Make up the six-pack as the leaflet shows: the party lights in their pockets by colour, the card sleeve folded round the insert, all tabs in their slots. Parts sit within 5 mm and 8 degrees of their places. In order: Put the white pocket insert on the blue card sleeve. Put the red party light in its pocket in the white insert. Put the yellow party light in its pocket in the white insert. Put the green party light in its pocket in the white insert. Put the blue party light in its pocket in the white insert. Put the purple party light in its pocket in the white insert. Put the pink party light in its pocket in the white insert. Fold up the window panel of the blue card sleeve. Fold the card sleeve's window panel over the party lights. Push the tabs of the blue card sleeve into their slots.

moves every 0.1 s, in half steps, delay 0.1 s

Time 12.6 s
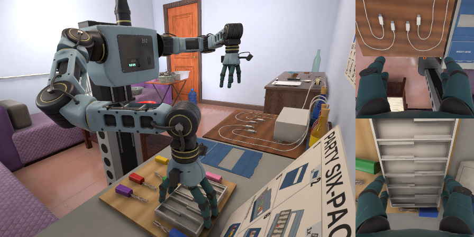C520 R498594337500600500581500441112t519435631i519565631m481565631r481435631e425534361 L559544471500600500442500419112t519566631i519434631m481434631r481566631e542499545

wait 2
R497470503
R498442512
R503430544
R509442584
R514462622
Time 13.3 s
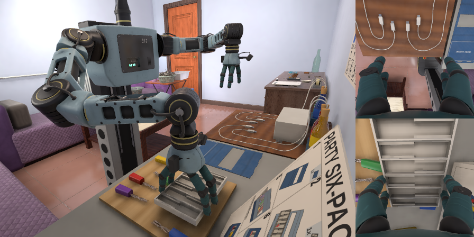C520 R499586341500600500581500441111t519436631i519564631m481564631r481436631e424532360 L559544471500600500442500419112t519566631i519434631m481434631r481566631e542499545

R518480649
R518492664e524526522
R520498671
R519500673
R521498674
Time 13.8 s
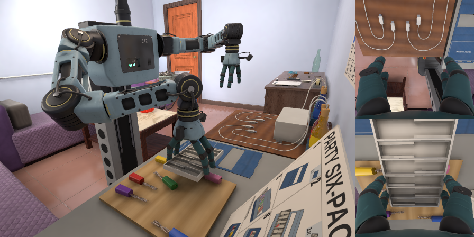C520 R503583371500600499581499441111t519436631i519564631m481564631r481436631e426536363 L559545471500600500442500419112t519566631i519434631m481434631r481566631e542499545

R519498673
R518498667e565522550
R515506652e563510543
R513516627e552508540
R507534583
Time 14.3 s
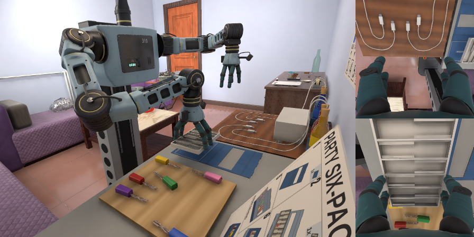C520 R508583405500600499581500441111t519436631i519564631m481564631r481436631e438542373 L559545471500600500442500419112t519566631i519434631m481434631r481566631e542499545

R503550544
R499546517
R498534506
hold
hold
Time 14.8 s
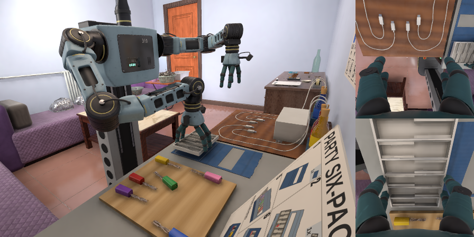C520 R509592413500600500581500441111t519436631i519564631m481564631r481436631e442545377 L559545471500600500442500419112t519566631i519434631m481434631r481566631e542499545

hold
hold
hold
R497510500
R497522503
R497526503
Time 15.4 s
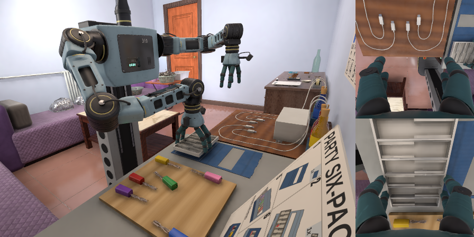C520 R509593413500600500581500441111t519436631i519564631m481564631r481436631e441545377 L559545471500600500442500419112t519566631i519434631m481434631r481566631e542499545

R497522503t500512503i500482504m500481504r500518504
R499514502t500504501i500494502m500494502r500506502
Rt500499500i500501500m500501500r500499500
Rt500497500i500503500m500503500r500497500
Rt500495499i500505499m500505499r500495499
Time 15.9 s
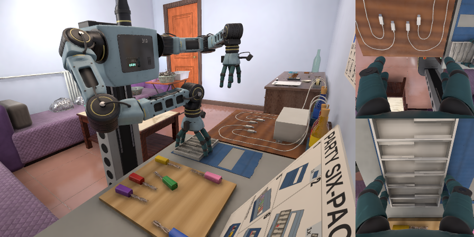C520 R509597414500600500581500441112t519434630i519566631m481566631r481434630e441546378 L559545471500600500442500419112t519566631i519434631m481434631r481566631e542499545

Rt500491496i500509496m500509496r500491496
Rt500493496i500506496m500506496r500494496
Rt500496497i500504497m500504497r500496497
Ri500501499m500501499r500499499
Rt500501501
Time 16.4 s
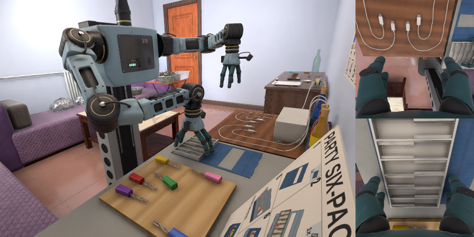C520 R509597414500600500581500441112t519426627i519573627m481573627r481427627e441546379 L559545471500600500442500419112t519566631i519434631m481434631r481566631e542499545

Rt500501501
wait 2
R497468500
R495438496498498499500
R484418485498488499500
R468418469500472500500t500507504i500494504m500494504r500507504
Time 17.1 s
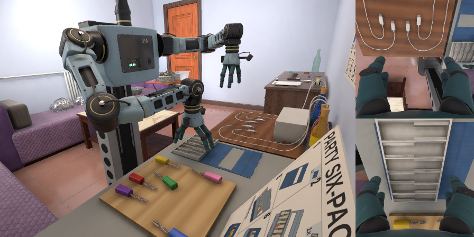C520 R509591414501600500581499442112t519427627i519573627m481573627r481426627e441545378 L559545471500600500442500419112t519566631i519434631m481434631r481566631e542499545

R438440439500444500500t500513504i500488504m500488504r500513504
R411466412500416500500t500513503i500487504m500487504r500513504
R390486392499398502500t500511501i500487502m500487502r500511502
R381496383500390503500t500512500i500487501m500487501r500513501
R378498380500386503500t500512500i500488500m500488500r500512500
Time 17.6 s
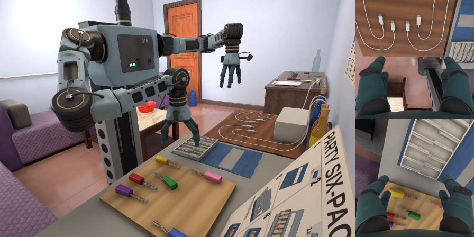C520 R494582399502600500599498486101t519442631i519559631m481559631r481440631e429539365 L559545471500600500442500419112t519566631i519434631m481434631r481566631e542499545

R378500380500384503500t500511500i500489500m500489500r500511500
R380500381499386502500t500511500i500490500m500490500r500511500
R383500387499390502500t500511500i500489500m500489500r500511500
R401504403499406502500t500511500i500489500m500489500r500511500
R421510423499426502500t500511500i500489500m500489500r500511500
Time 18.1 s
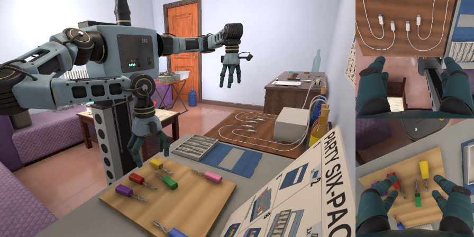C520 R470582375502600500579498561068t519460631i519544632m481544632r481456631e398522355 L559544471500600500442500419112t519566631i519434631m481434631r481566631e542499545

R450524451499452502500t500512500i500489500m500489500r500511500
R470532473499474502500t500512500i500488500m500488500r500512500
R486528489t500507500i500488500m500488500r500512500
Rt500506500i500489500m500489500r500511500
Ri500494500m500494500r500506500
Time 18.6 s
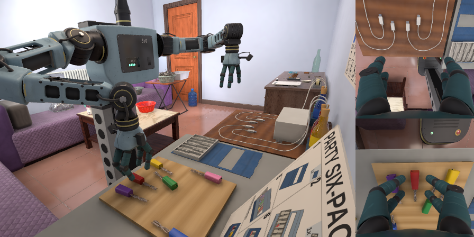C520 R461587366501600501559499581037t519475631i519528632m481528632r481472632e387514356 L559544471500600500442500419112t519566631i519434631m481434631r481566631e542499545

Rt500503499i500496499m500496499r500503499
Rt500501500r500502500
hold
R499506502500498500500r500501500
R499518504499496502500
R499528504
